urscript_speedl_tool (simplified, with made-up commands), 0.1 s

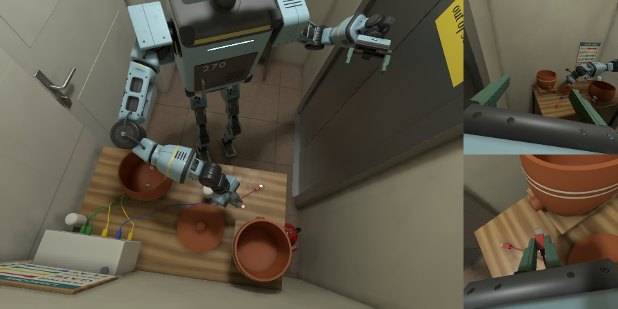R 97 953 166, 55 77 -33, -53 1 -85, 15. L 525 619 601, -40 7 -91, -89 19 41, 110. Base. Camera 1103, 7 93 37, 100 -7 0

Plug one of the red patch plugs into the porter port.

right: speedl(in_tool([-0.003, 0.155, -0.101, -0.70, 0.00, 0.86]), a=5)
right: rq_move(255)
left: speedl(in_tool([0.000, 0.000, 0.000, 0.00, 0.00, 0.00]), a=5)
left: rq_move(0)
set_base([0.000, 0.000, 0.00])
